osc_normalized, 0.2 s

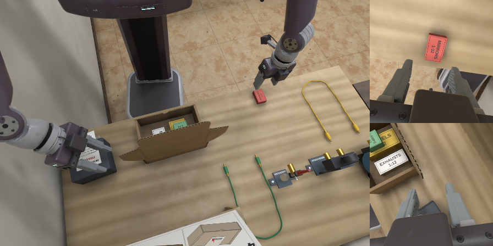R 615 -60 184, 18 54 -82, 98 -13 13, 45. L 347 474 80, 0 0 -100, 19 -98 0, 60. Base. Camera 741 140 729, -37 4 -93, 7 100 2

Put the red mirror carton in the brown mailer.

[0.000, 0.000, 0.000, 0.000, 0.000, 0.000, 0.04, 0.039, -0.007, -0.079, 0.000, 0.000, 0.000, -0.28, 0.000, 0.000, 0.000]
